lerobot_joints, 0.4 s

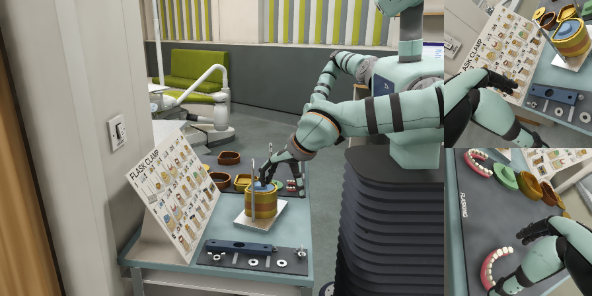R joints 39 96 -80 129 21 -22 65, 327 -315 814, 0 0 -100, 83 56 0, 77, tips 13 -6 105, 18 84 106, 3 84 106. L joints 34 107 -37 108 136 -50 -20, 438 399 1019, 0 0 -100, -77 64 0, 81, tips 13 10 103, 18 -89 104, 3 -90 105. Torso joints 257. Base. Camera 500 1138 1396, 10 -93 -35, -100 -9 -4
{"right_j1.pos": 38.9, "right_j2.pos": 95.6, "right_j3.pos": -80.3, "right_j4.pos": 129.2, "right_j5.pos": 21.1, "right_j6.pos": -21.5, "right_j7.pos": 65.3, "right_grip.pos": 95, "right_thumb_x.pos": 12.7, "right_thumb_y.pos": -5.7, "right_thumb_z.pos": 104.7, "right_index_x.pos": 18.0, "right_index_y.pos": 83.7, "right_index_z.pos": 105.7, "right_middle_x.pos": 3.4, "right_middle_y.pos": 83.6, "right_middle_z.pos": 105.6, "left_j1.pos": 34.3, "left_j2.pos": 106.7, "left_j3.pos": -36.8, "left_j4.pos": 108.2, "left_j5.pos": 136.1, "left_j6.pos": -50.1, "left_j7.pos": -19.5, "left_grip.pos": 100, "left_thumb_x.pos": 12.7, "left_thumb_y.pos": 10.3, "left_thumb_z.pos": 103.3, "left_index_x.pos": 17.8, "left_index_y.pos": -89.1, "left_index_z.pos": 104.3, "left_middle_x.pos": 3.5, "left_middle_y.pos": -89.6, "left_middle_z.pos": 105.2, "t1.pos": 257.4, "forward.pos": 0.0, "left.pos": 0.0, "turn_left.pos": 0.0}

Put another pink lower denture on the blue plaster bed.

{"right_j1.pos": 36.3, "right_j2.pos": 90.8, "right_j3.pos": -80.8, "right_j4.pos": 124.7, "right_j5.pos": 14.4, "right_j6.pos": -20.9, "right_j7.pos": 68.7, "right_grip.pos": 95, "right_thumb_x.pos": 12.7, "right_thumb_y.pos": -5.8, "right_thumb_z.pos": 104.8, "right_index_x.pos": 17.9, "right_index_y.pos": 83.3, "right_index_z.pos": 105.6, "right_middle_x.pos": 3.5, "right_middle_y.pos": 83.5, "right_middle_z.pos": 105.3, "left_j1.pos": 34.2, "left_j2.pos": 106.5, "left_j3.pos": -36.9, "left_j4.pos": 108.2, "left_j5.pos": 136.0, "left_j6.pos": -50.0, "left_j7.pos": -19.5, "left_grip.pos": 100, "left_thumb_x.pos": 12.7, "left_thumb_y.pos": 10.3, "left_thumb_z.pos": 103.3, "left_index_x.pos": 17.8, "left_index_y.pos": -89.1, "left_index_z.pos": 104.3, "left_middle_x.pos": 3.5, "left_middle_y.pos": -89.6, "left_middle_z.pos": 105.2, "t1.pos": 258.4, "forward.pos": 0.1, "left.pos": -0.2, "turn_left.pos": 0.0}
